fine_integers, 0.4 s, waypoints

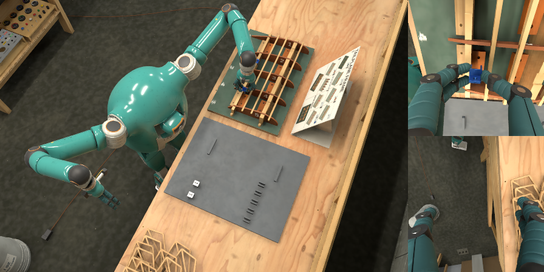R 225 -455 236, 4 3 -100, 98 18 5, 126, tips 0 -75 146, 12 74 147, -12 74 147. L 276 376 117, -3 -1 -100, 95 31 -3, 14, tips 0 15 144, 12 -16 146, -12 -16 146. Base. Camera 911 -470 1681, -35 30 -89, 73 68 -6
22527,-45484,23632,20020,24001,755,12610,0,-7490,14558,1151,7365,14673,-1151,7365,14673,27646,37644,11655,-18393,-25292,432,1370,0,1484,14427,1151,-1586,14608,-1152,-1606,14592,0,0,0

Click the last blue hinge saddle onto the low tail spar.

22538,-45497,23635,20019,23995,741,12610,0,-7487,14560,1151,7360,14675,-1152,7360,14675,23642,44756,10944,-18341,-25224,410,0,0,-906,13226,1152,505,13708,-1152,484,13693,1,-23,-1
